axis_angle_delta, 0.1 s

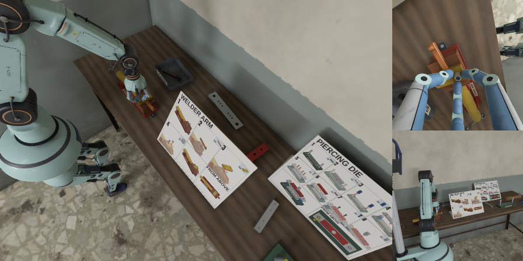R 395 -99 106, 0 0 -100, -65 76 0, 20, tips 0 -18 147, 16 9 146, -16 9 147. Base. Camera 213 -737 930, 32 36 -88, 81 -59 6

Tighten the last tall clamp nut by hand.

position: 0.0 0.0 0.0; rotation: 0.14 0.22 0.96 0.1; gripper: 1.1; thumb: 0.0 0.6 0.0; index: -0.4 -0.2 0.0; middle: 0.5 -0.3 0.0
base: 0.0 0.0 0.0
